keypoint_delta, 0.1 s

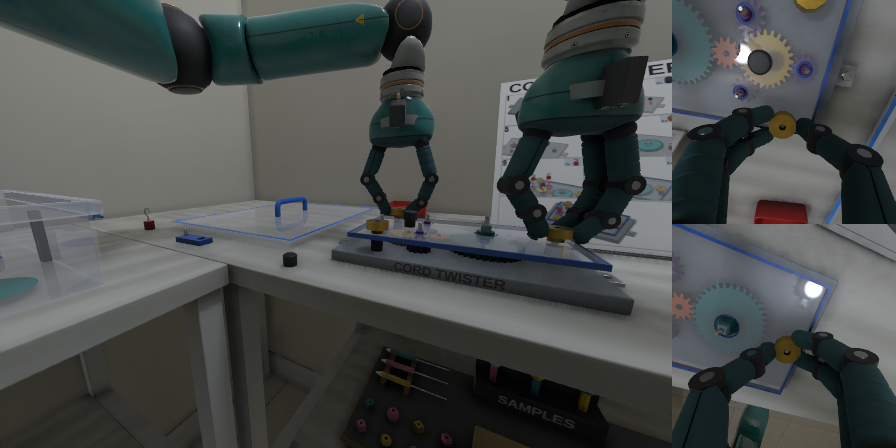R 221 50 238, 1 100 0, 100 -1 -9, 13, tips 0 -15 145, 12 15 146, -12 16 146. L 95 48 364, 3 100 -1, -94 3 35, 19, tips 0 19 146, 12 -17 147, -12 -17 147. Base. Head 28 12. Camera 102, 0 21 98, 100 0 0

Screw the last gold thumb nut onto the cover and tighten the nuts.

R501498501513500502487500498t500529483i500477489m500477489 L500500501508500504492500492t500498500i500501500m500501500 B500500500
